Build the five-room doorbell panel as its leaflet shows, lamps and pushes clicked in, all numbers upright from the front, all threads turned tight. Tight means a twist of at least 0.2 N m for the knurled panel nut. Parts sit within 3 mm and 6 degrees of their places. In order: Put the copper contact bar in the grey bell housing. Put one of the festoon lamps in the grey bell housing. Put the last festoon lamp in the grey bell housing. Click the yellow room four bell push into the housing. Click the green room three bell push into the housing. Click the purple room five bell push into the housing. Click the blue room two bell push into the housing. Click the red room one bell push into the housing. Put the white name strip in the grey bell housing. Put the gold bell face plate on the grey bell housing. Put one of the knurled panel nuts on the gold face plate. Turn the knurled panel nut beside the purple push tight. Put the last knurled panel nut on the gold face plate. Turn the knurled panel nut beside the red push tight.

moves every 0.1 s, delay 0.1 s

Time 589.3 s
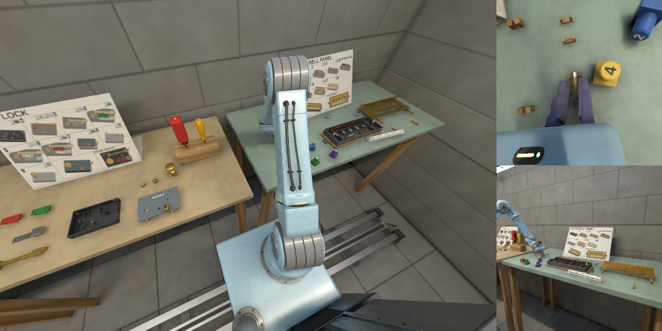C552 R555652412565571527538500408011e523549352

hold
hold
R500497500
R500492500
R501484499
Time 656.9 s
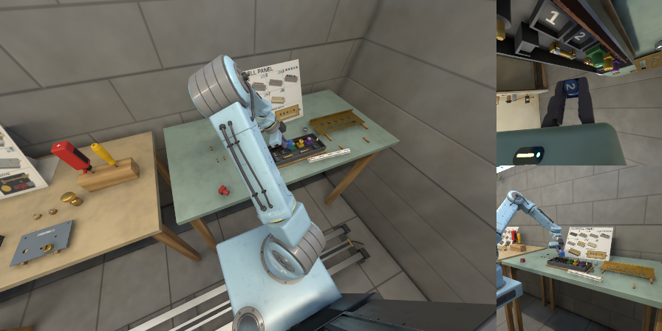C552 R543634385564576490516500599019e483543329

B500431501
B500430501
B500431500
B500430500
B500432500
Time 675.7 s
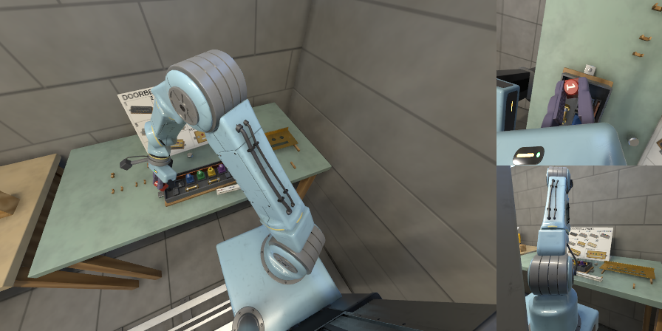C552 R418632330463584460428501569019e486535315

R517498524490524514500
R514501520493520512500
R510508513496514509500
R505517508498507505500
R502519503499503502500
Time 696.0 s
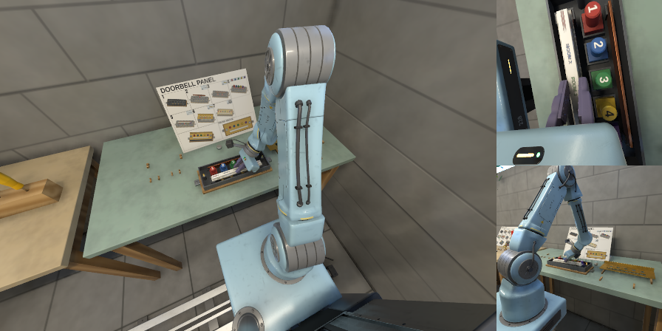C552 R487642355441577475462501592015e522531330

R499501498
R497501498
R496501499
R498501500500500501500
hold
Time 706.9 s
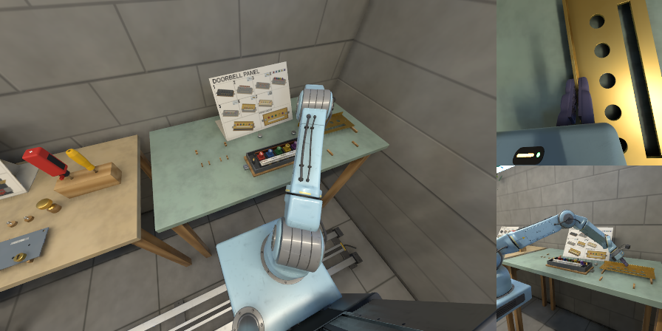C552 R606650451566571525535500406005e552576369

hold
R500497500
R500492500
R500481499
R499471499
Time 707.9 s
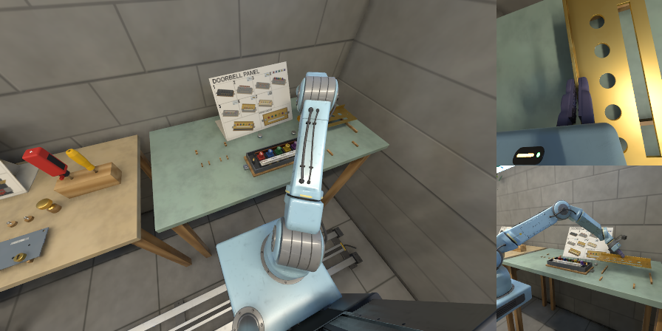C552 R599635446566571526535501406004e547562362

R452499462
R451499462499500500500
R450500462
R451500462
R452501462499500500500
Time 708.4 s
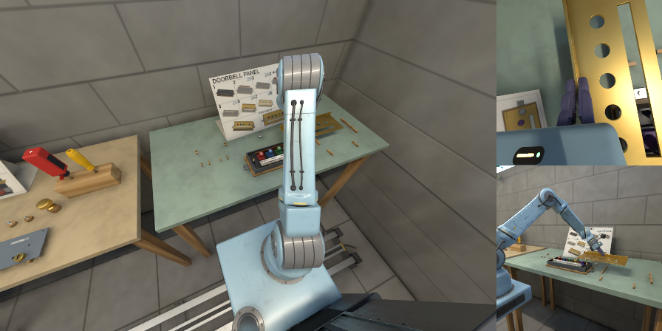C552 R573635426566571526536501407004e528546350

R450500461e475483476
R451500462499499499500
R452500463
R454501465499500500500
R460501470
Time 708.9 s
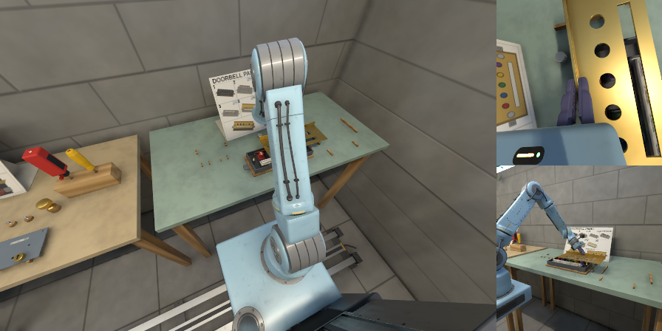C552 R547634405566570526537500407004e514537337

R471501477
R482503486
R492505495
R498505499
hold
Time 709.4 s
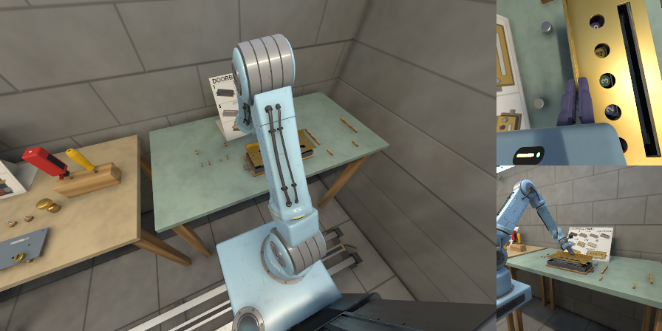C552 R534636394566571526537500407004e507535331

hold
hold
R500499500499500499500
hold
hold
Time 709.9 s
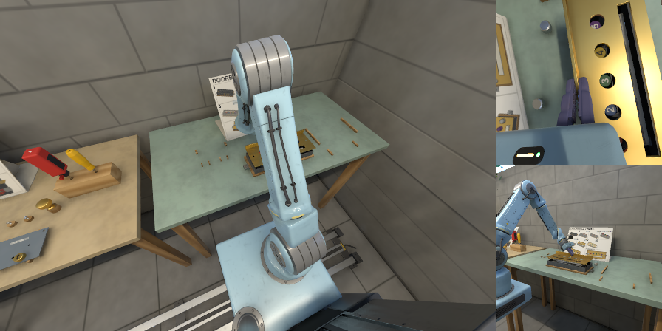C552 R534636394566571525537499407004e506535332

hold
R500500500
R500501500
R500502501499499499500
R500503501
R500503500
R500503500
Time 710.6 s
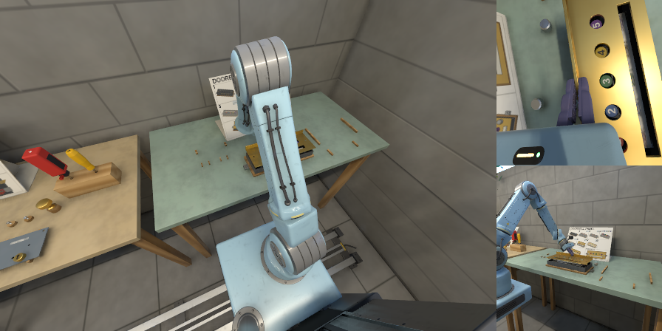C552 R534638395566570526538498407004e506536333

R500504500
R500504500
R500503500
R500504500
R499504500
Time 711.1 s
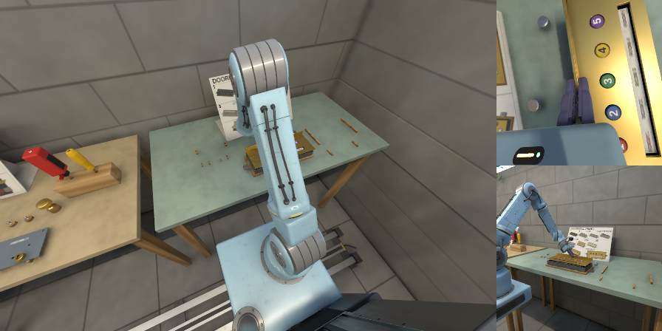C552 R534640395566570526538498407004e505538334

R499504499
R500504499
R500504500
R500502500
hold
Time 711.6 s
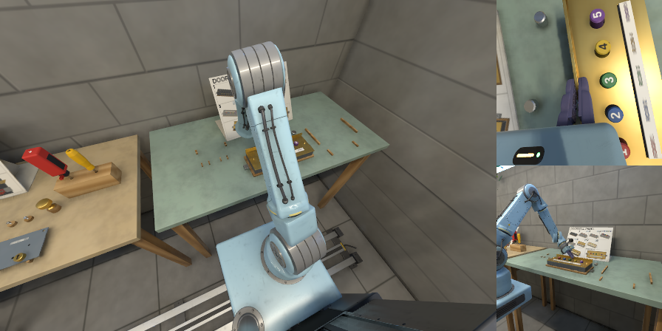C552 R534642395566570526538498407004e504539335

R500499500
hold
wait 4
R501500500500500500510
R501500500500500500508
hold
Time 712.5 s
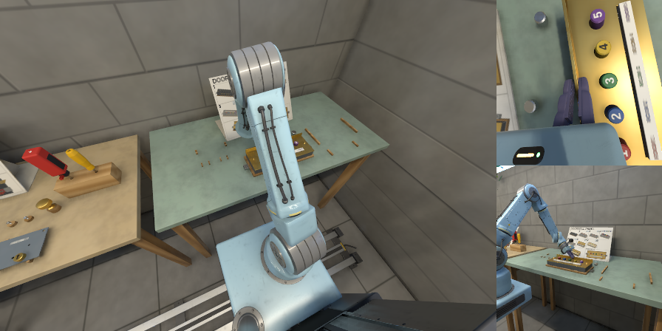C552 R534642395566570526538498407013e504539335

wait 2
R500500499
R500497499
R500491499
R501487499
R501486500
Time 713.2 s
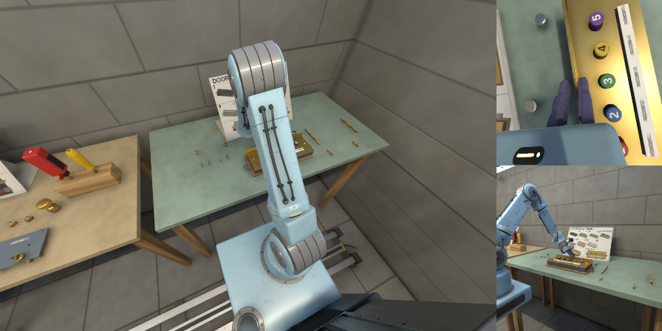C552 R534640394566570526538498407014e505538334

R500488501500499500500
R500493502500496501500
R502497504499490502500
R504499507498483503500
R505501509498477504500
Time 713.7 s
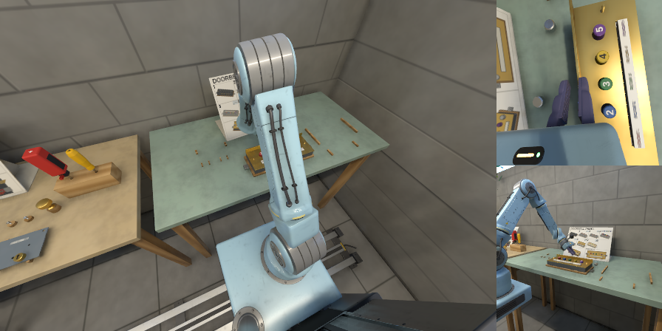C552 R534635395563571530545498411014e508534330

R505501511497472505500
R506501511496469505500
R506500511495468504500
R505500511494468504500
R505500510494468504500
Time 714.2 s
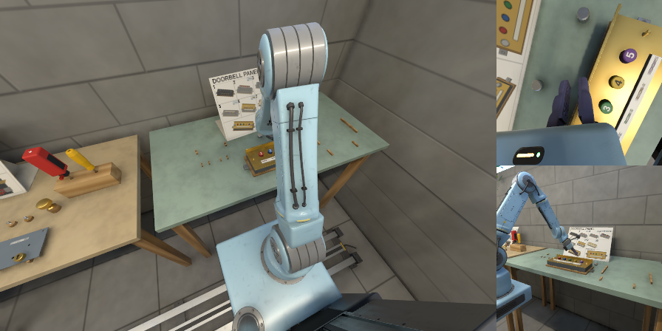C552 R537636401535579551584498445014e519529327

R506501510494468503500
R506501509493469501500
R507500509493468501500
R506500509493468500500
R508501509493468499500
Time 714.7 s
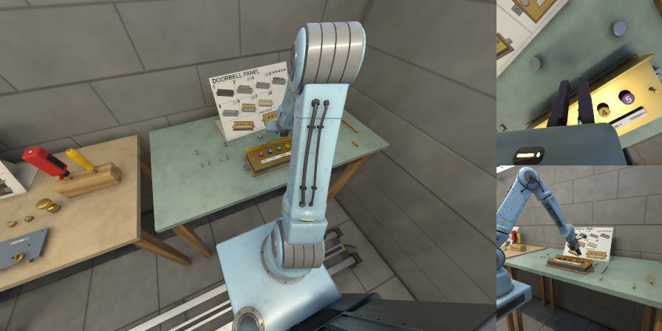C552 R540636406500586551600499503014e533529328

R506501509493469499500
R507500508494470498500
R508500507494469497500
R508501507494468496500
R508501507495469495500
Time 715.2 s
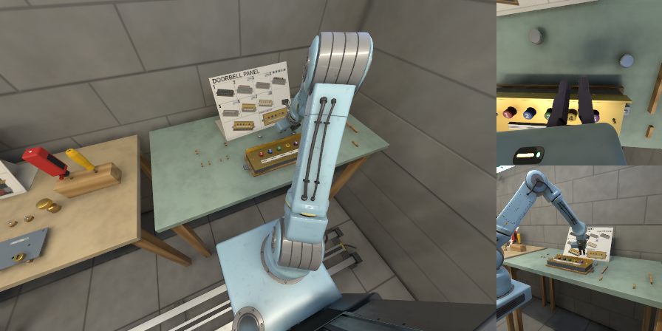C552 R544636411477592531580499560014e541534336

R508501507496469495500
R509501508496469494500
R509501508496469494500
R509501508497469494500
R510500508499469493500
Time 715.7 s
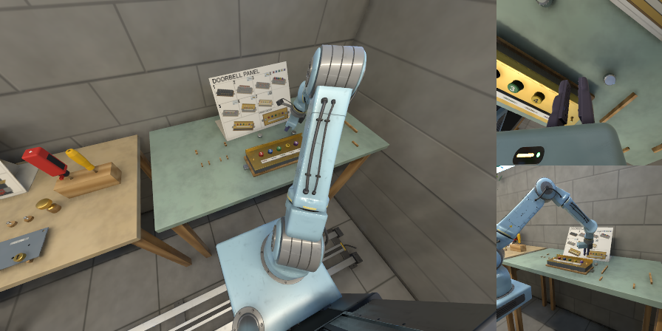C552 R548637415475596508532500595014e546542344

R510500508500469493500
R510500508500469493500
R510501509501469493500
R509501509502469493500
R510500509502470493500
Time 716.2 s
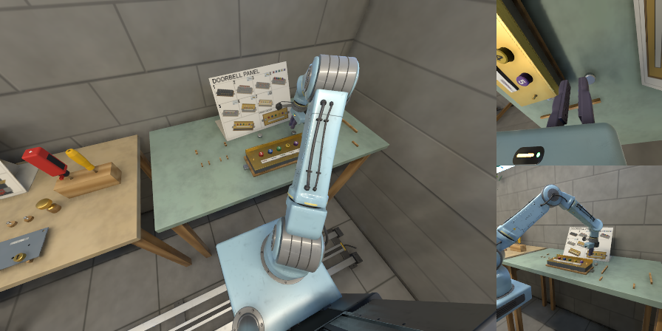C552 R554637419487599496472500596014e548548350

R510500509503471493500
R509501509504472494500
R507502507503478496500
R505505505502485498500
R503509503502491499500
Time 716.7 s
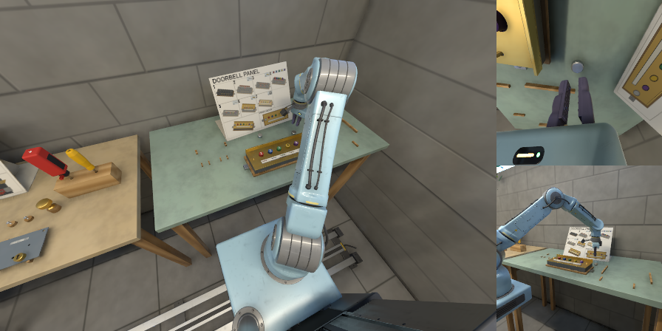C552 R559637424499600498427501568014e549550352

R501510501501497499500
R500508500
hold
R500501500
hold
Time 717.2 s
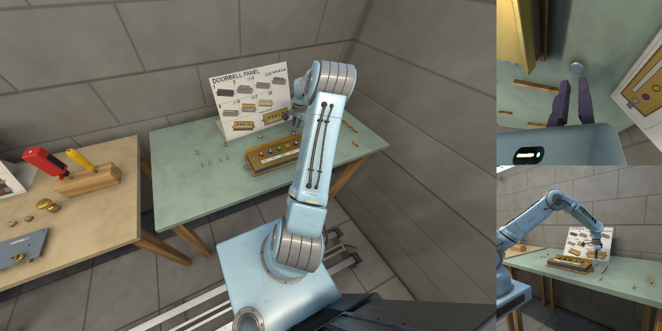C552 R560641425501600499422501562014e550552353

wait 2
R499503501500500500526
R498507503500499501500
R498511504
R498515504
R498517503500499500500
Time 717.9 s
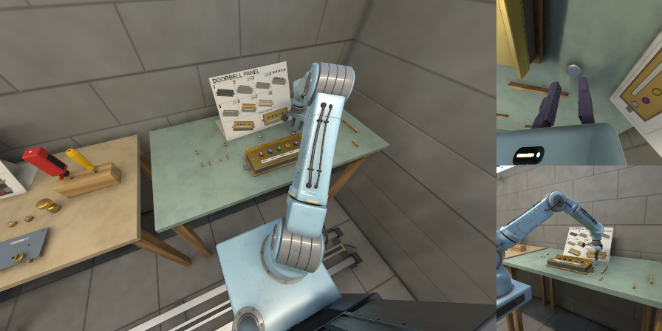C552 R559644426500600499421500562036e550554355

R499518502
R500516501
R500513500
R500508499
R501503499
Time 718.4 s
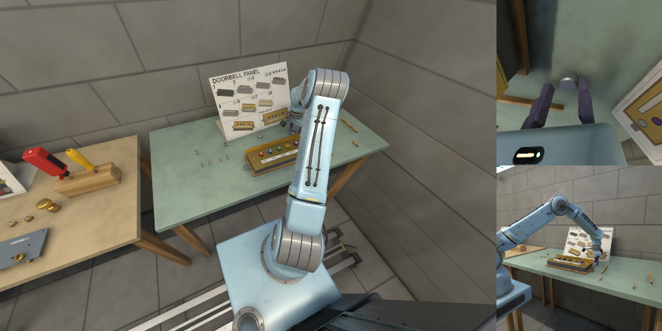C552 R559654427500600499421501561040e551558358

R501501499
hold
R501500500
hold
hold
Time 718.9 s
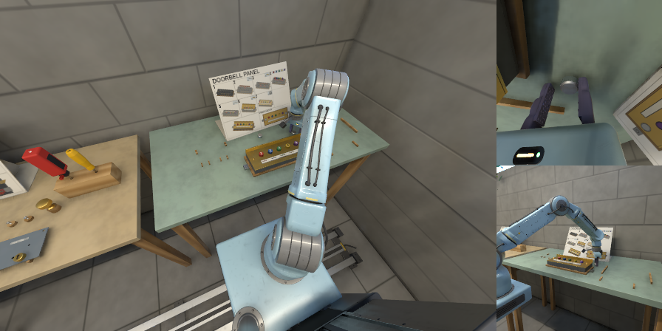C552 R559654426500600499421500561040e551558358

hold
R500500500500500500474
hold
hold
hold
hold
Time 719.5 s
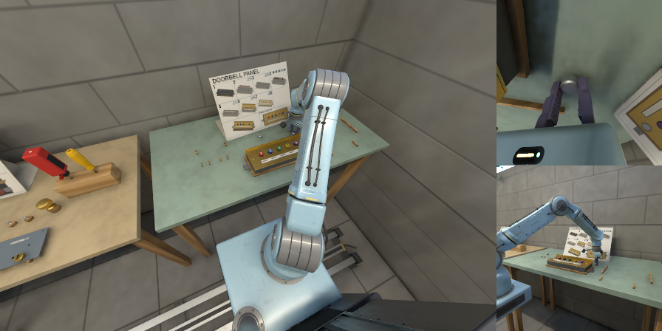C552 R559654426500600499421500561025e551558358

hold
R500499500
R500495500
R500488500
R499477500
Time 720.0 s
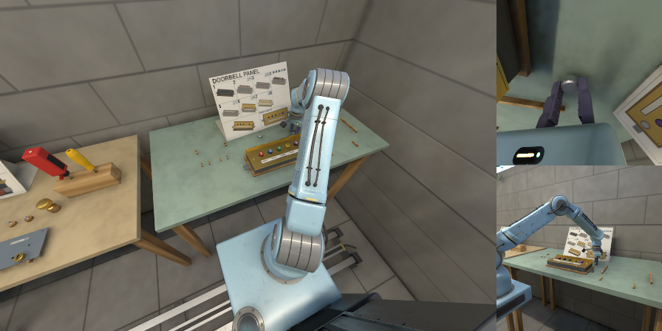C552 R559653426500600499421500561024e551558358

R499468499500499500500
R501467497500494500500e504486487
R502470495500486500500e507487487
R504481492500475500500
R504490490500466500500
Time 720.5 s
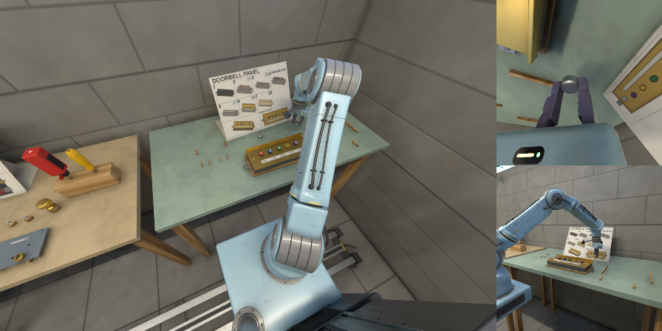C552 R560637425500600500412500548024e552551352

R505496488500460500500
R505499486500457500500
R506501486500455500500
R506500486500456500500
R505500486500456500500
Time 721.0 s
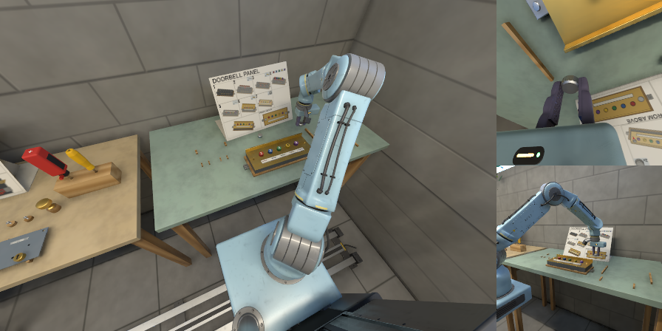C552 R563635418500600500404500471024e559547346

R505500486500455500500
R506500487500456500500
R506500486500454500500e519497487
R505500485500454500500
R505501486500455500500
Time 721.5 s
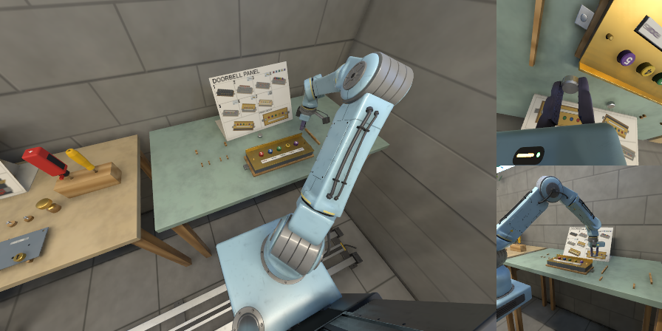C552 R566635410500600500460500408024e567545339

R505500486500455500500
R506500486500456500500
R506500486499456500500
R506500486499456500500
R505501486499455501500
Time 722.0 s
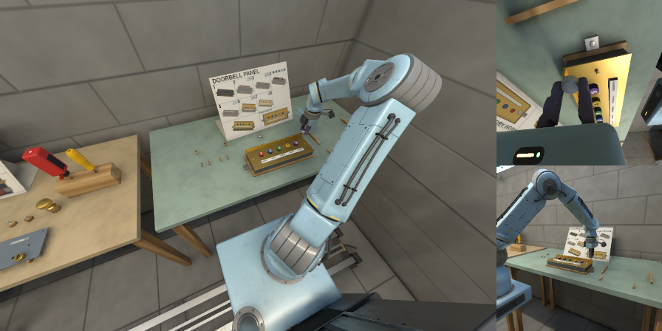C552 R568635402500600499543499410024e575543333

R505500486499455501500e518502487
R505500487500457500500
R505500488500461500500
R504501491500470500500
R503502494499481500500
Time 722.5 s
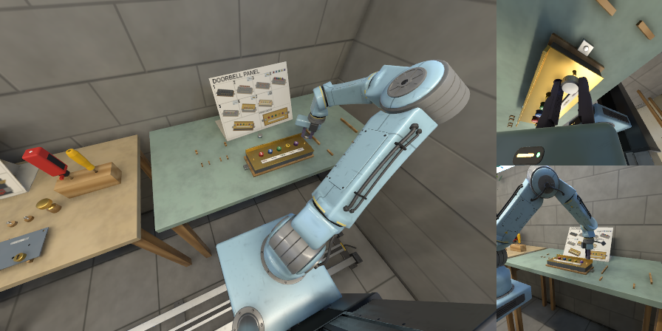C552 R571635395500600499595500468024e583544326

R501501497499490500500
R500502499500496500500
hold
hold
hold
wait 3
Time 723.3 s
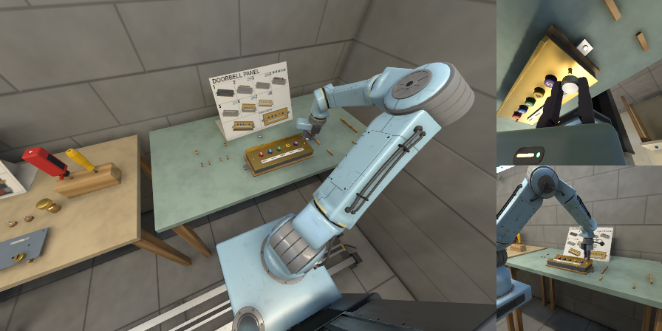C552 R572636394500600499598500482024e585544325

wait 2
R500501500
R500503501
R499505501
R499505501501500500500
R499505500
R499505500
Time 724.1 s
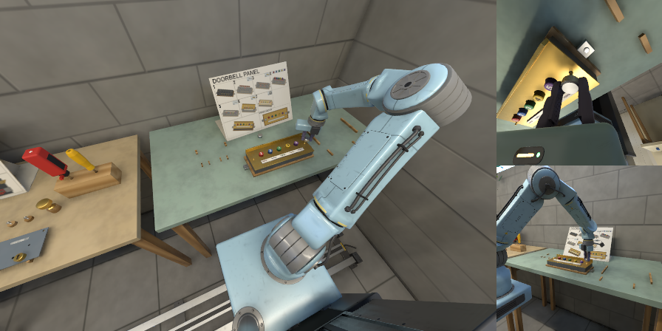C552 R571638395500600500598500482024e585545326

R499505501
R499503500501500501500
R499502500
R500502500500500500500
R500503500
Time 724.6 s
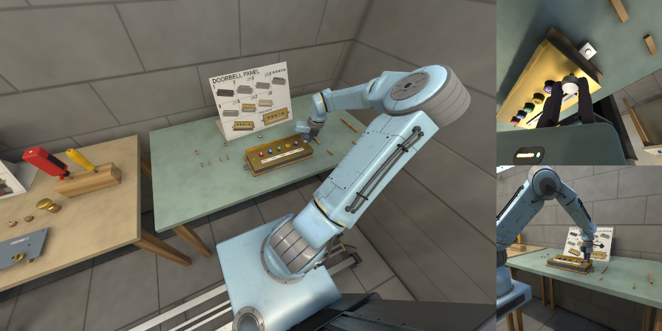C552 R571640395500600501598500482024e586546326

R501502500
R500503501
R499503501
R500503500
R500503500
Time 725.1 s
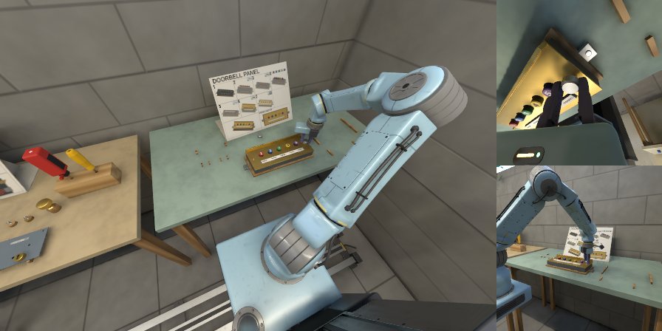C552 R571642395500600500598500482024e586546327

hold
R500500500
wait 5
R500500500500511500500
R499500499500525500500
R498500498500537500500
